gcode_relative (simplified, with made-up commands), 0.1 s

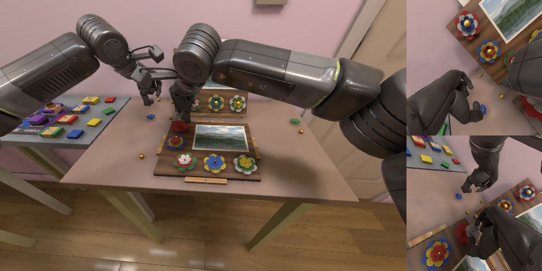R 606 92 900, 0 0 -100, 88 48 0, 16, tips 17 24 106, 17 66 107, 6 43 73, -9 41 65, -21 39 58. L 682 198 912, 0 -1 -100, -99 13 0, 20, tips 16 -22 107, 17 -71 108, 6 -44 74, -10 -41 66, -21 -39 60. Base. Head 3 26. Camera 241 6 1168, 73 4 -69, 5 -100 -1

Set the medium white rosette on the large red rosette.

T1 G91 G1 X-0.8 Y2.6 Z-2.7 A0.0 B0.0 C0.0 S16.3
T2 G91 G1 X0.0 Y0.0 Z0.0 A0.0 B0.0 C0.0 S20.2
